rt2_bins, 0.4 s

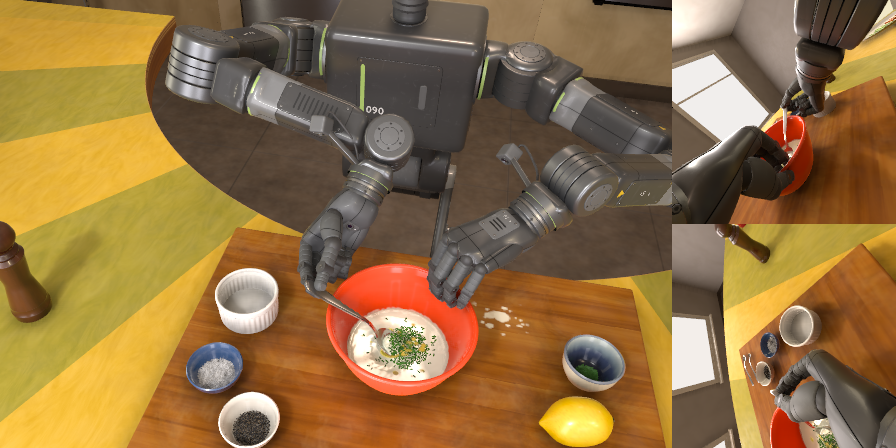R 590 -19 157, 98 14 -11, 0 -63 -78, 0, tips 14 42 124, 20 53 125, 7 53 126, -10 43 56, -22 42 51. L 525 139 122, 23 -29 -93, -58 73 -37, 0, tips 16 -41 124, 21 -55 125, 4 -51 124, -12 -49 121, -27 -51 109. Camera 1064 116 720, -71 -17 -68, -24 97 1

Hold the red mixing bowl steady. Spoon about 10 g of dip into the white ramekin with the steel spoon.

0 128 128 128 128 128 128 255 127 128 129 130 133 132 129 128 127 128 128 128 128 128 128 128 128 128 128 128 128 254 128 127 127 129 129 128 128 128 128 128 129 128 128 128 128
